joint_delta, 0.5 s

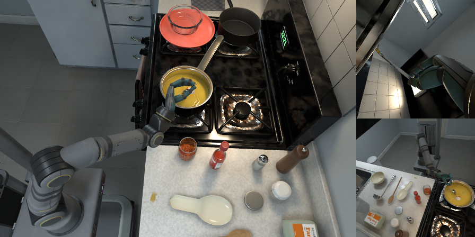R joints -29 16 6 105 155 61 131, 512 374 1136, 91 37 17, -41 77 50, 0, tips 13 34 104, 20 44 105, 5 46 106. Torso joints 431. Camera 439 -152 1833, 4 49 -87, 100 2 5

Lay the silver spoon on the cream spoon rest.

R497476495498462469486500t502508498i499497499m500496498
